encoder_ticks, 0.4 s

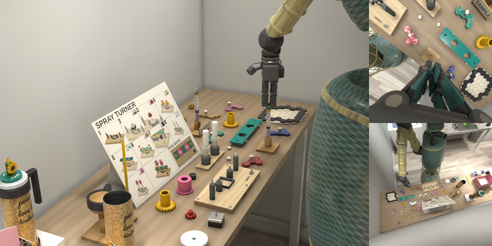R joints 157 -4 2 118 4 -39 128, 635 -185 197, 0 -1 -100, 79 -61 0, 6. Torso joints 553. Base. Camera -673 1050 926, 76 -50 -41, -56 -83 -3
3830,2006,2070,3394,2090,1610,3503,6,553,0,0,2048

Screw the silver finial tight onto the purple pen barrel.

3830,2007,2070,3391,2092,1603,3504,19,553,0,0,2048
